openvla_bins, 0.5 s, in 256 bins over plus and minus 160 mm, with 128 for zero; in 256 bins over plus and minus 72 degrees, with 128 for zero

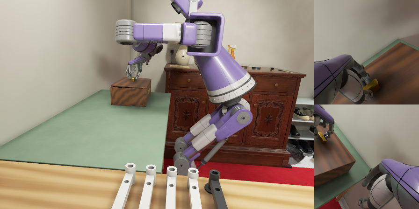R -93 -295 1484, -3 96 26, -92 7 -38, 26, tips 15 26 124, 24 67 125, 6 68 125, -10 40 66. L -138 -158 1228, -13 96 26, 99 14 -3, 11, tips 14 -34 124, 23 -60 125, 6 -60 126, -10 -43 56. Base. Camera 1072, 4 -96 -27

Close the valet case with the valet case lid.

128 128 128 128 128 128 69 128 128 128 128 128 128 128 128 128 128 128 128 125 131 129 128 129 125 0 128 128 128 128 128 128 128 128 128 128 128 128 128 128 128
